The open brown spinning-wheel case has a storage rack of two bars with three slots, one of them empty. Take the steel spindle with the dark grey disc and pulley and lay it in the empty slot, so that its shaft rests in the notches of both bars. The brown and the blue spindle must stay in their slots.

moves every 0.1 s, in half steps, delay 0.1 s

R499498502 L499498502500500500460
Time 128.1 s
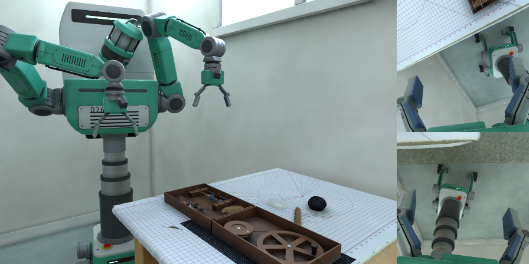C508 R430538485500600500407500464116e348466472 L513514514500600500407500464116e452429566

L497508490499498502460e519500494
L496522472498496503460e544498491
L494540448496494505500e564502478
L493554430495492506460e562516457
L492564421496492509460
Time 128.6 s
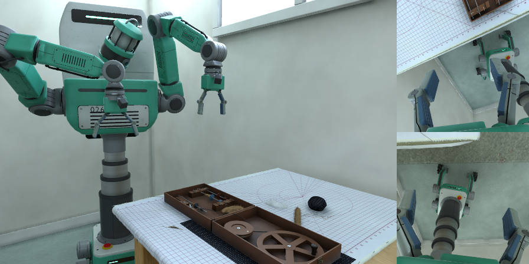C508 R430538485500600500407500464116e348466472 L512522504497600498408496460076e462429561

L488566419494492508460
L488564419494490508460
L488564419494490508470
L491564418494490508500
L491566418494490508500
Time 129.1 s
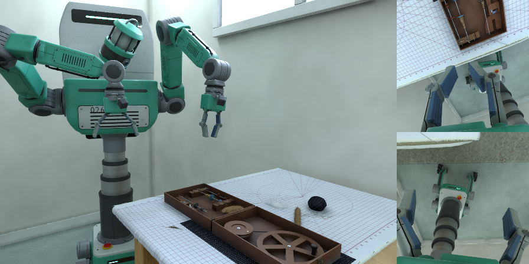C508 R430538485500600500407500464116e348466472 L510538485490599495412489454021e470438548

L490564420494490508500
L490564420492490507500
L490564420492490507500e524574438
L490566420494490508500
L488570429494492508500
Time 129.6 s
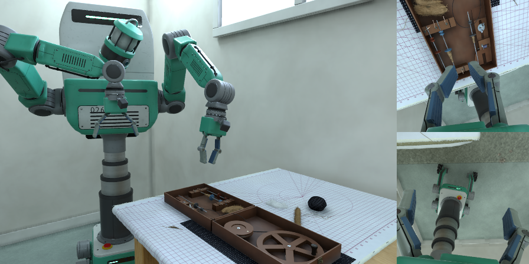C508 R430538485500600500407500464116e348466472 L508555464484598490418481447021e478454532

L486574439494494505500
L487570458495496504500
L488556473
L490540487
L491528496
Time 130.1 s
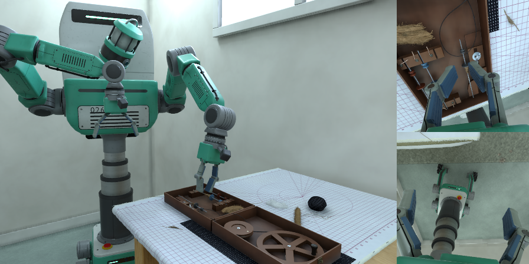C508 R430538485500600500407500464116e348466472 L505574451480597487421476444021e483472521

L494518498
hold
hold
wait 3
L498494503
hold
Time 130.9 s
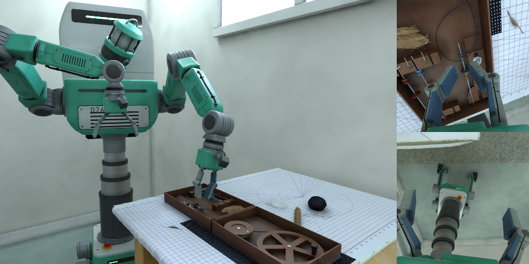C508 R430538485500600500407500464116e348466472 L504576451480597486421476444021e483474520

L498494503
hold
hold
L497508500500498500495
L496518499
L492528497
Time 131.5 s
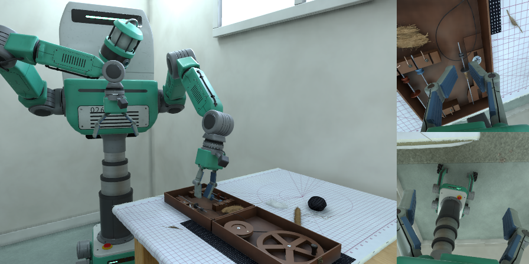C508 R430538485500600500407500464116e348466472 L504577451480597486421476444021e483475520

L494528495
L495522496
L496516499
L494510501
L497506500
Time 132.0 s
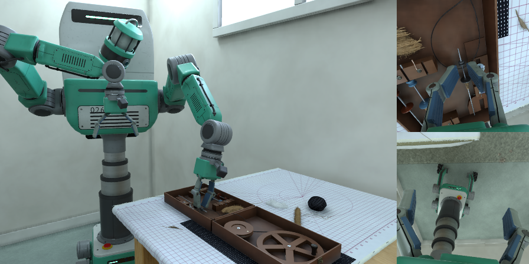C508 R430538485500600500407500464116e348466472 L503583449480597486421476443016e484479518

L499502502
hold
hold
hold
L499498502500500500492
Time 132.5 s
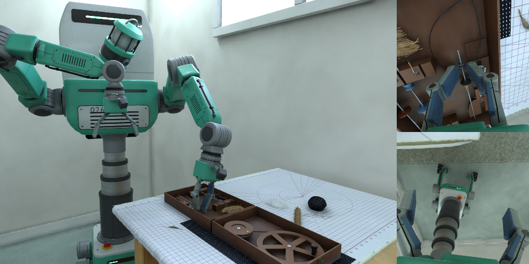C508 R430538485500600500407500464116e348466472 L503585449480597486421476444016e484479518

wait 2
L499496502
hold
L499496502500500500496
hold
L499496502500500500496
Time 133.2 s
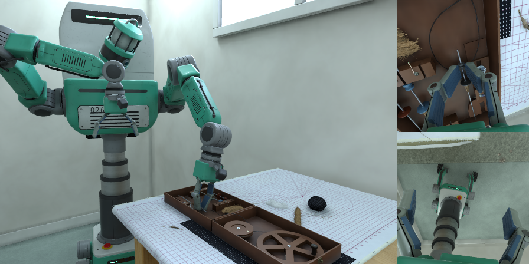C508 R430538485500600500407500464116e348466472 L503585449480597486421476443010e484480518

hold
hold
L499486502
L500476503500500497500
L510466513506500489500
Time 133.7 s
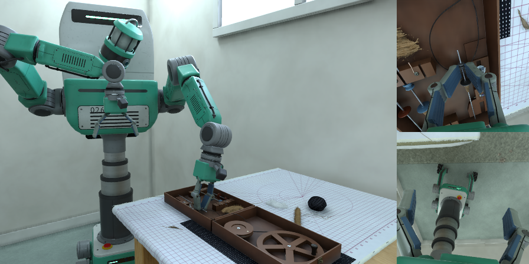C508 R430538485500600500407500464116e348466472 L503584449480597486421476443009e484479518

L525468524513500480500
L533476530516500475500e472496497
L534490528514500475500e485500496
L529500524510498480500e495506496
L521506518507498488500e498512496
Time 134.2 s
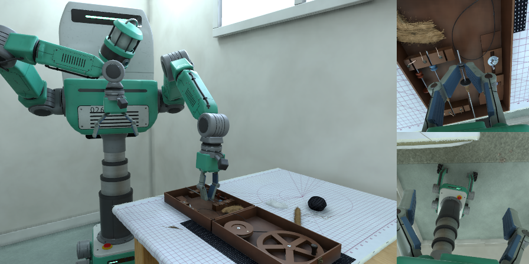C508 R430538485500600500407500464116e348466472 L510579455497600496419495442009e478475519

L510508513505500494500e500516493
L502508507e502514494
hold
L499500502
hold
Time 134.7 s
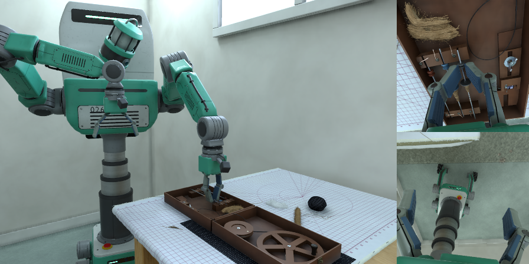C508 R430538485500600500407500464116e348466472 L512581456502600499419500442009e478476518

hold
L499498502
L499502502498500499500
L500504503
L499504502
L499502502
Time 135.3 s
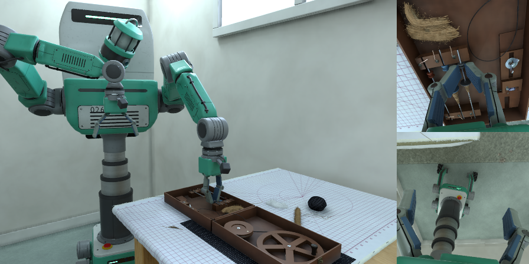C508 R430538485500600500407500464116e348466472 L512582457502600498419500442009e478477518

L499502502
hold
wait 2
L499496502500500500510
L499498502500500500504
hold
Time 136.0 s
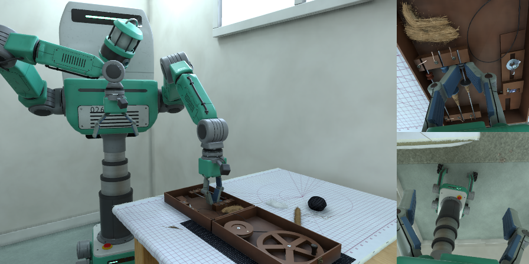C508 R430538485500600500407500464116e348466472 L512583456502600498419500442009e478477518

hold
L500496503
hold
hold
hold
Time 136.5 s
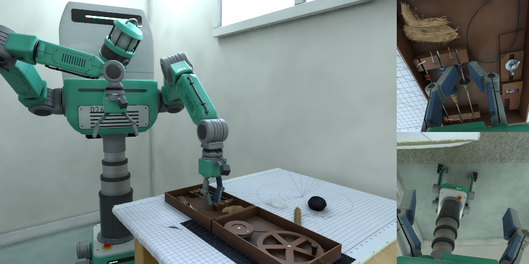C508 R430538485500600500407500464116e348466472 L512583456502600498419500442015e478477518

L499496502
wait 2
L499486502
L498474503
L495460506e504478511
L493454510e509472514
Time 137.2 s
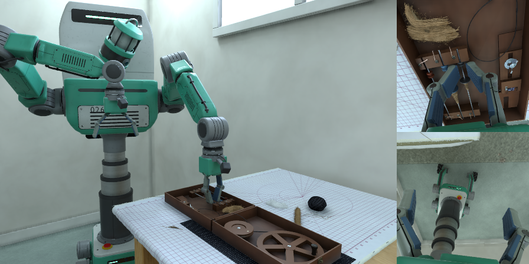C508 R430538485500600500407500464116e348466472 L512580457502600498419501442014e478474519

L495466506e510482510
R499496502 L499484504
L499496502
hold
L496494505500500500540
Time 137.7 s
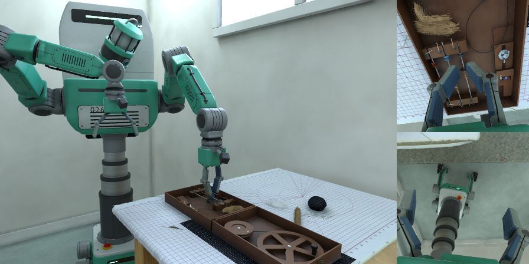C508 R430538485500600500407500464116e348466472 L511575457502600498419500442014e479471521

L488480516500500500540
L477462530500500500540
L466444545500500500540e488440533
L463436552500500500540e486432542
L466440549500500500526e483442540
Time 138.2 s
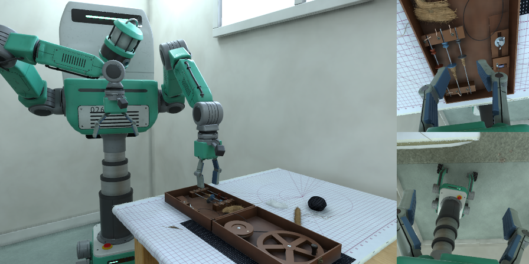C508 R430538485500600500407500464116e348466472 L506567464502600498419500442054e475458528

L472454541e486458532
L482472524e498478519
hold
hold
hold
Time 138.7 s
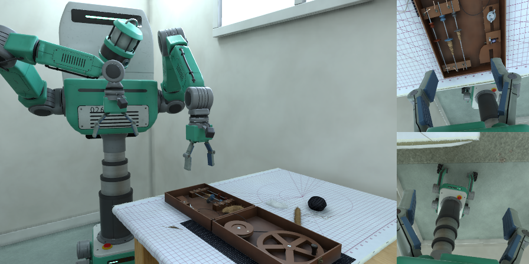C508 R430538485500600500407500464116e348466472 L502559471502600498419500442080e473451533

hold
hold
hold
hold
hold
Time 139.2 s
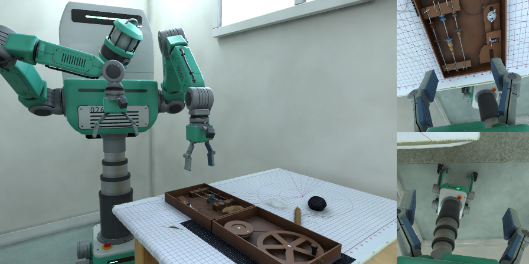C508 R430538485500600500407500464116e348466472 L502559471502600498419501442080e473452533

hold
hold
hold
hold
hold
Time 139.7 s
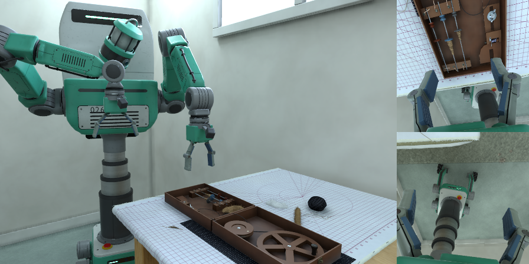C508 R430538485500600500407500464116e348466472 L502559471502600498419500442080e473452533

done
